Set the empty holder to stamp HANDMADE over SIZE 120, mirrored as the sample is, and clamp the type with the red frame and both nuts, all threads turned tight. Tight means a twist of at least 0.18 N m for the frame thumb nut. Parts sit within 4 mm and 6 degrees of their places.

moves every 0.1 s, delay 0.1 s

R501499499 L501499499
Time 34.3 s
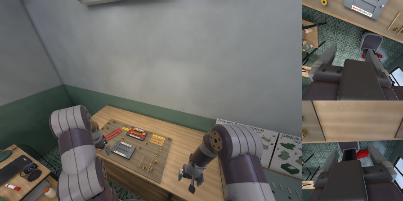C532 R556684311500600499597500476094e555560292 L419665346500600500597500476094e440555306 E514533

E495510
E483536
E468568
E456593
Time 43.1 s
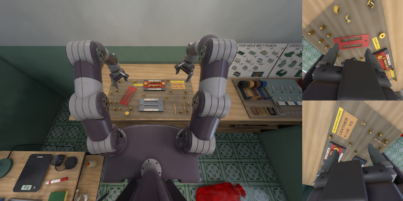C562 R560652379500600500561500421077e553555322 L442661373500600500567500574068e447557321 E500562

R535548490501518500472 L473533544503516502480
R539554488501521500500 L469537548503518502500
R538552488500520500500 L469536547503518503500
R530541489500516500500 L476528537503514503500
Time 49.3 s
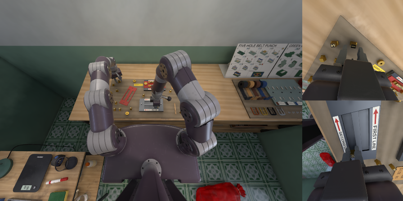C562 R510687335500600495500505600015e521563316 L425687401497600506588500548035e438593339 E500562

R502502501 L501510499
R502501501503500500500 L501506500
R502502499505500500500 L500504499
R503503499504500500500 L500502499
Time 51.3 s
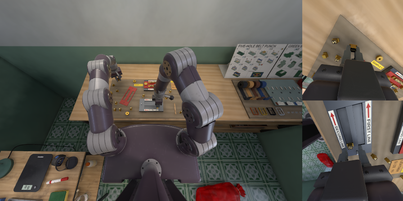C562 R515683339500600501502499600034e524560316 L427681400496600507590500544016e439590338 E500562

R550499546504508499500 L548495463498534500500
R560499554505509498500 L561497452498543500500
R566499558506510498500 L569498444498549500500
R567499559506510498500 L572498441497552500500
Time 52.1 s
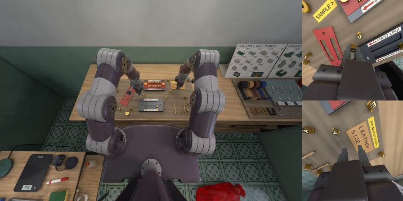C562 R566683387505599512529487595034e557575333 L482680356503600503559500419016e470563320 E500562

R555498549506509499500 L562500449500546498500
R544499540506507499500 L551500458500538498500
R530501528504505498500 L536500470500527498500
R517502517503503498500 L521500481499517498500
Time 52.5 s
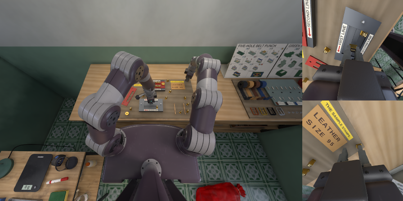C562 R584683404507598517538481590034e565586337 L502680340505600501510501401016e480562312 E500562

R507503509502501499500 L510501491
R501503503 L503502497500502499500
hold
hold
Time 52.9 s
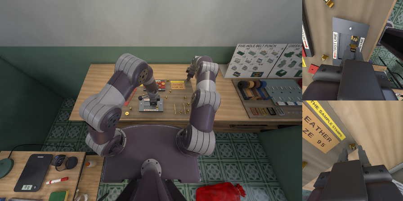C562 R588684407508598519540480589034e567593338 L507681336507600500500500400016e484562310 E500562

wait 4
R498498499 L498500500
hold
L499499499
hold
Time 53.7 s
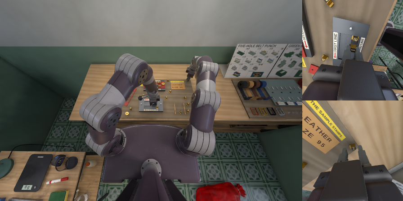C562 R587684407508598519540479589034e567592338 L506681337507600500500500400016e484562310 E500562

hold
R499504500500501500500 L498508497497501500500
R499510502500502500500 L498516495495501500500
R500513503 L499517496
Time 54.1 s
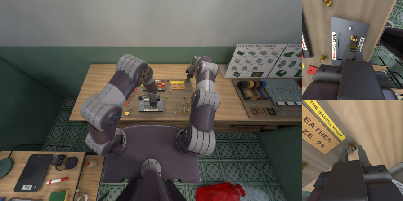C562 R587686408509598518541480589034e567595339 L506685336507600496500496400016e485565313 E500562

R500512503 L501512498499500500500
R500511501 L501506500
R500509500 L500502501
R500507500 L500501501502500499500
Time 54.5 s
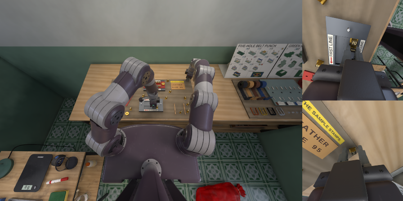C562 R588692409509598518541480589034e567601340 L507688336507600495500495400016e486569314 E500562

R500504501 L501501499504500499500
L501502499504500500500
R499500500 L500502499
L500501499501500500500
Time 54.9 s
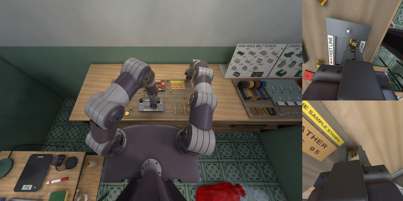C562 R588693409509598519541480589034e567603340 L507690336507600499500499400016e487569313 E500562

R499499499
hold
hold
R499499499500500500475 L499499499500500500513
hold
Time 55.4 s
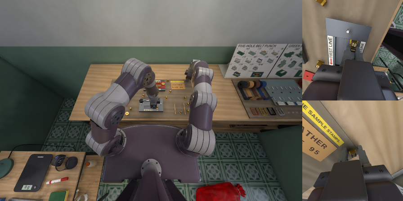C562 R588693409509598519541480589034e567603340 L507690336507600500499500400016e487569313 E500562

hold
R499499498 L499500499
R499491498 L499494499
R499478499 L499485499
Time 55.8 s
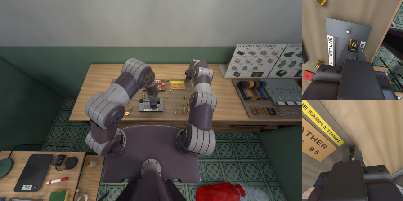C562 R588693409508598518541480589015e567602340 L507690336507600500499500400029e487568313 E500562

R498469498e500490499 L497480499500500500506e497483497
R496471495 L493484498
R488478489499498500500 L487491498
R476486481498496500500 L480496499500500501500
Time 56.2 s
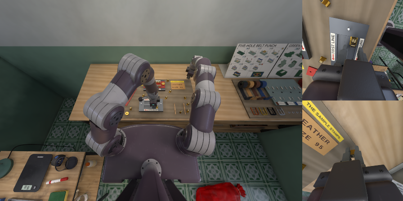C562 R587683409509598519541479589015e566596338 L506683335507600500499500400035e485563312 E500562

R461493469497494500500 L472499498
R447497457496492500500 L464500497500500502500
R436498449494491501500 L459499497
R431499444493490501500 L457499497501500502500
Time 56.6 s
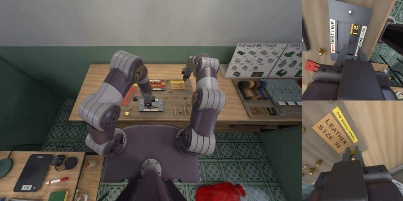C562 R572680397507598516534482592015e559581333 L495682335506600499499499400035e479561312 E500562

R429500443493489501500 L457499497501500502500
R429500442494488502500 L457500497500501502500
R429500442494489503500 L457500497500501502500
R429500442494489503500 L458500497500500503500
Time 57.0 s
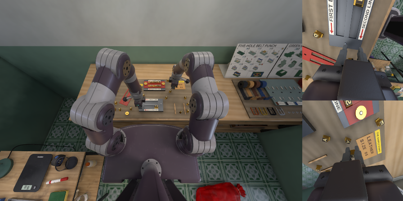C562 R540680371504600509517491598015e540566322 L476682335504600500499500400035e466559314 E500562

R435499447494490502500 L461499497
R444499454495491502500 L467499498500500502500
R458501465496493502500 L476500499
R472503477497495502500 L485502499
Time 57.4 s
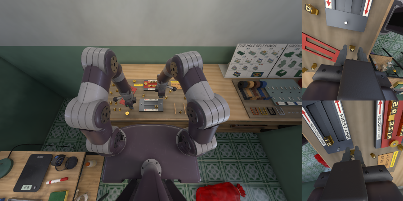C562 R518680353502600503505497600015e529563316 L462682334502600500499500400035e459558315 E500562

R485503487 L492503499
R494503494 L497503499
R499502498 L500502499
L501500499500500501500
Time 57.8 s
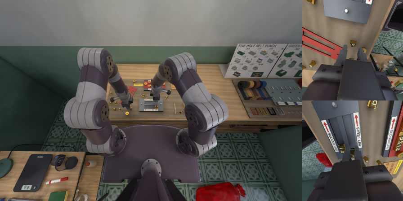C562 R510681346500600500501500600015e524563314 L457683334501600500499500400035e456559316 E500562

hold
hold
hold
hold
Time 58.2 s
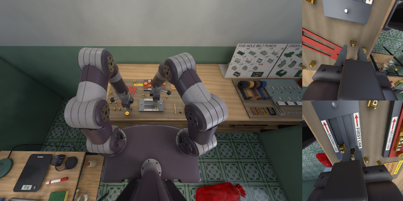C562 R510681346500600500501500600015e524564314 L457684334500600500499500400035e456559316 E500562

hold
R502500499 L501499499
hold
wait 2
R500508499497500500500
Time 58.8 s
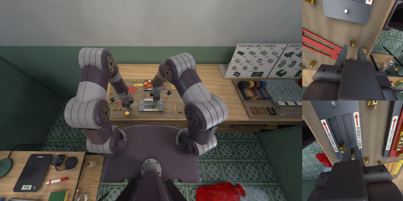C562 R510682346500600500501500600015e524564314 L458684334500600500499500400035e456559316 E500562

R500516498495500501500
R501517498496500501500
R502512499
R502506501
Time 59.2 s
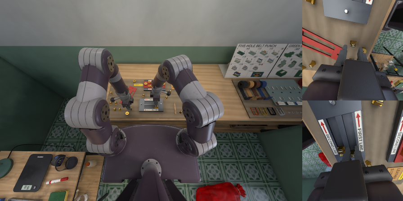C562 R510688346500600495500505600015e524569318 L458684334500600500499500400035e456559316 E500562

R502503502
R501501500502500500500
R502501499504500500500
R503502499504500500500
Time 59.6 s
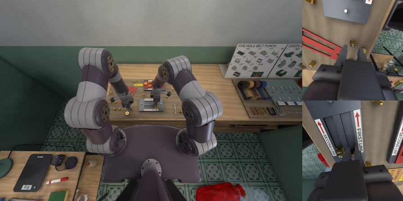C562 R511689346499600498501502600015e524570318 L458684334500600500499500400035e456559316 E500562

R503503498503500499500
hold
R503501498
hold
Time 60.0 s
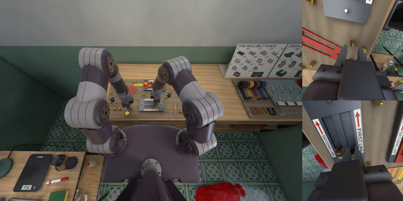C562 R511690346500600500501500600015e524570318 L458684334500600500499500400035e457559316 E500562

hold
R503500499499500500513
hold
hold
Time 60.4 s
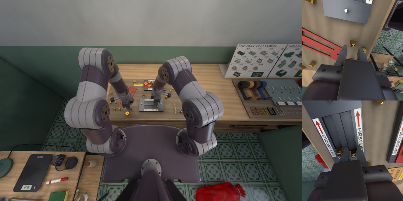C562 R511690346499600500501500600028e524570318 L458684334500600500499500400035e456559316 E500562

L501499499
R500494499
R500485499
R504481500501503500506
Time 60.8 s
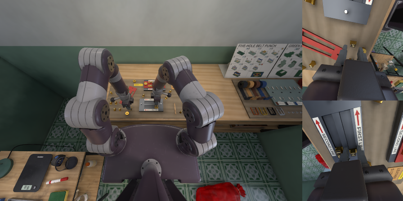C562 R511688346500600500501500600028e524568317 L458684334500600500499500400035e456559316 E500562

R511485503500509500500
R522491509500518500500
R533496514500528500500
R540499516500534500500
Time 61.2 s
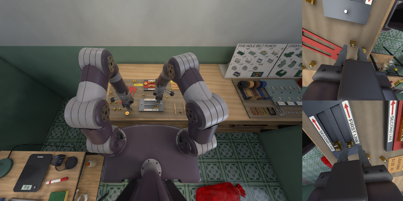C562 R520683350499600500525500597034e530565318 L458684334500600500499500400035e456559316 E500562

R542499517500537499500
R537499514500533499500
R527499510500524500500
R516500506500514500500
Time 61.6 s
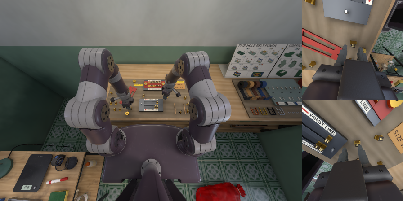C562 R533683355499600500563501578034e538566320 L458684334500600500499500400035e456559316 E500562

R507501502
R502502500
hold
hold
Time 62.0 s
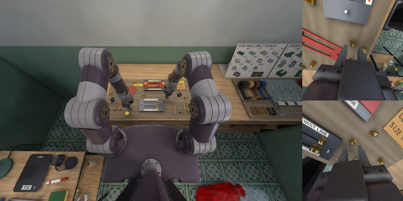C562 R536684357499600500569501572034e541567321 L458684334500600500499500400035e456559316 E500562

hold
R499507500
R499515501
R500519500
R500517499
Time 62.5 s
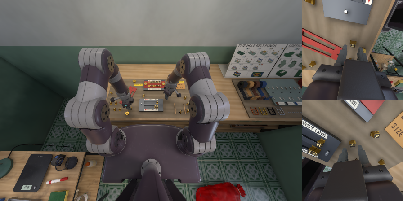C562 R536687357500600500569501572034e540569323 L458684334500600500499500400035e456559316 E500562

R500512499
R500506499
hold
hold
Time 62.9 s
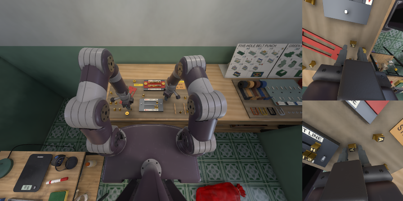C562 R536693357500600500569501572034e540574325 L458684334500600500499500400035e456559316 E500562

hold
R500499499500500499475
hold
hold
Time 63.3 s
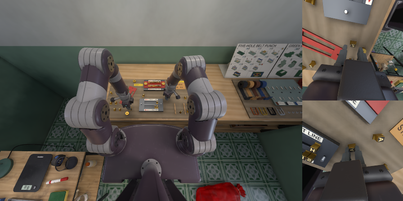C562 R536693357500600500569500572015e540574325 L458684334500600500499500400035e456559316 E500562

hold
R500492499
R500479499
R500472499501501500500
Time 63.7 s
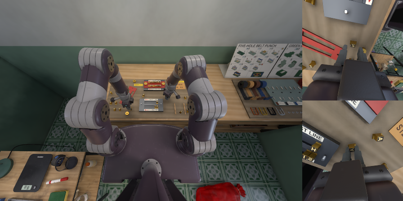C562 R536689357500600500569500572015e540571324 L458684334500600499499499400035e456559316 E500562

R499473498500503500500
R496480497500511500500
R491488496500521501500
R485494494500534501500
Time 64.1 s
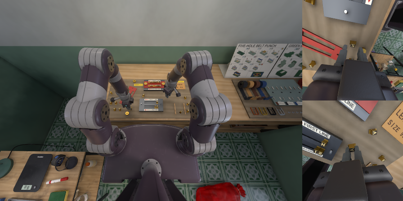C562 R535681357501600501577499564015e540565320 L458684334500600500499500400035e456559316 E500562

R480497492499546500500
R477498491500553500500
R475499490500557501500
R475500489500559501500
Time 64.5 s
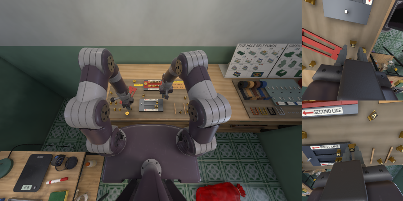C562 R525680353501600500600499491015e533563318 L458684334500600500499500400035e456559316 E500562

R475500489500559501500
R475499489500559501500
R475499490500559501500
R476499491500555501500
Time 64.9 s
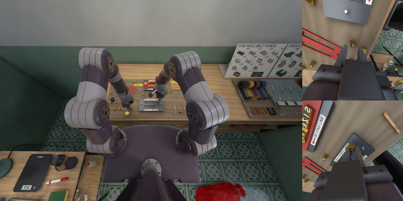C562 R514681349501600499558499418015e527563316 L458684334500600500499500400035e456559316 E500562

R479499491500549501500
R484499493500539501500
R490500495500526500500
R495501497500514500500
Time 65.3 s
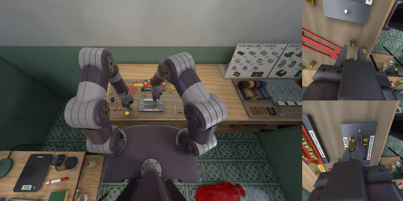C562 R508681346500600499508499400015e524563314 L458684334500600500499500400035e456559316 E500562

R498502498
hold
hold
hold
R500509499498500500500 L498503498501499500493
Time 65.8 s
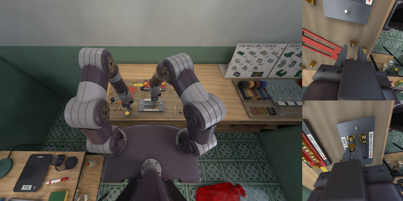C562 R506681346500600499500499400015e522564314 L458684334500600500499500400035e456559316 E500562

R500518498496500500500 L496507498501498500500
R501519499497500500500 L496511498500498500500
R502513499 L498512499
R503506500499500500500 L500511499
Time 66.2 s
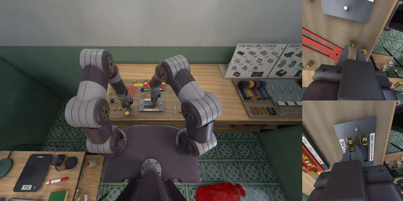C562 R506687346500600495500495400015e521569318 L457687334500600500501500400028e455562318 E500562

R503503501500500500500 L500509499
R503504501502500500500 L500507499
R501502499504500501500 L501505499
R501501498504500500500 L501502499
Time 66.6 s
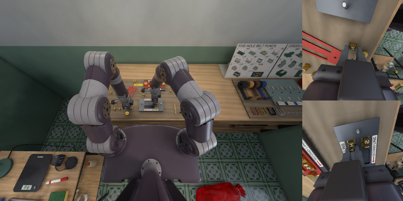C562 R507690346500600495499495400015e521571319 L456691334500600500501500400028e455566320 E500562

R501502498503500500500 L500501499
hold
hold
hold
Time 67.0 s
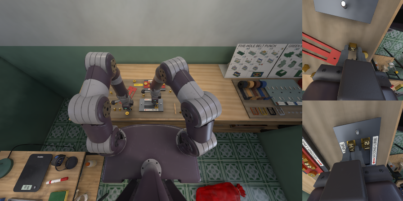C562 R507690346500600500500500400015e521570318 L456692334500600500501500400028e455567321 E500562

R501501499500500500513 L501499499500500500482
hold
R501501499
hold
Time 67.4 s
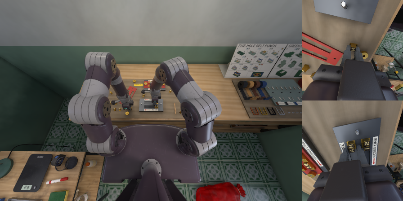C562 R508691346500600500500500400028e521571318 L456692333500600500501500400015e455566321 E500562

R501494499 L500492499
R501484499 L500479500
R504480499500497500506 L502472500
R511484498500491500500 L504473499
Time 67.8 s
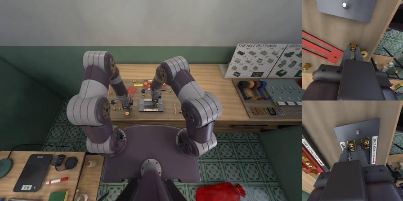C562 R508688346500600500500500400028e522569317 L456688333500600500501500400016e455563318 E500562

R524491497500481500500 L509480502
R539496497500468500500 L518488505
R553499497500456500500 L530494508
R563500496500447499500 L540498510
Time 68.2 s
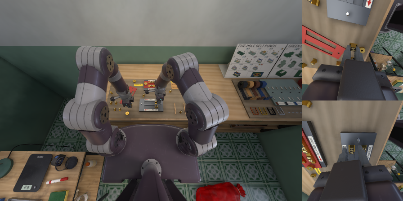C562 R517684345499600500527500404034e529564316 L460680335500600500501500400016e458556314 E500562

R569500495500443499500 L546500512
R571499494500441499500 L548500513
R571499494501441499500 L548500512500501499500
R570500494501441498500 L548499512
